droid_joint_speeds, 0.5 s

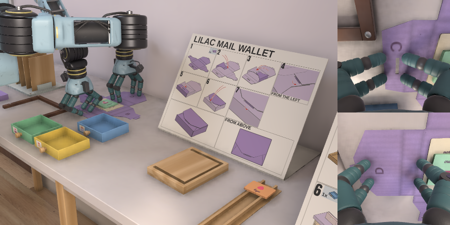R joints 86 27 -99 84 87 -79 -120, 509 -99 15, 0 0 -100, -100 4 0, 72, tips 18 -45 131, 19 44 131, -19 44 131, -19 -44 131. L joints 115 -16 -127 99 -69 47 97, 324 -92 -7, 5 0 -100, 100 -4 5, 20, tips 19 18 109, 19 -18 109, -19 -18 109, -19 18 109. Torso joints 613. Base. Camera -409 -1157 521, 68 63 -38, 68 -73 0

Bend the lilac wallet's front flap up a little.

[0.00, 0.00, 0.00, 0.00, 0.00, 0.00, 0.00, 0.35, 0.000, 0.000, 0.000, 0.000, 0.000, 0.000, 0.000, 0.000, 0.000, 0.000, -0.002, 0.000, -0.11, 0.13, 0.13, -0.02, -0.10, 0.19, -0.03, 0.82, 0.000, 0.000, 0.000, 0.000, 0.000, 0.000, 0.000, 0.002, 0.000, 0.000, 0.000, 0.000, 0.000, 0.000, 0.000, 0.000]
